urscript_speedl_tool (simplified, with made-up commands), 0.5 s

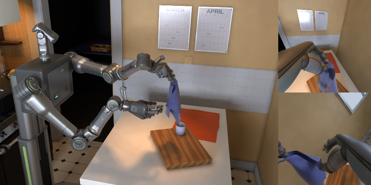R 109 696 1440, 87 15 47, 47 0 -88, 49, tips 17 22 148, 28 89 149, 8 89 149, -12 48 79, -26 46 71. L 198 572 1536, 63 78 0, -19 16 -97, 0, tips 18 -48 147, 27 -66 148, 7 -65 148, -12 -51 67, -26 -50 60. Camera 1992, 0 39 92, 100 -1 0

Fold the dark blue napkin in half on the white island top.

right: speedl(in_tool([0.000, 0.000, 0.000, 0.00, 0.00, 0.00]), a=5)
right: rq_move(145)
right: set_thumb([0.000, 0.000, 0.000])
right: set_index([0.000, 0.000, 0.000])
right: set_middle([0.000, 0.000, 0.000])
right: set_ring([0.000, 0.000, 0.000])
right: set_little([0.000, 0.000, 0.000])
left: speedl(in_tool([0.000, 0.000, 0.000, 0.00, 0.00, 0.00]), a=5)
left: rq_move(255)
left: set_thumb([0.000, 0.000, 0.000])
left: set_index([0.000, 0.000, 0.000])
left: set_middle([0.000, 0.000, 0.000])
left: set_ring([0.000, 0.000, 0.000])
left: set_little([0.000, 0.000, 0.000])
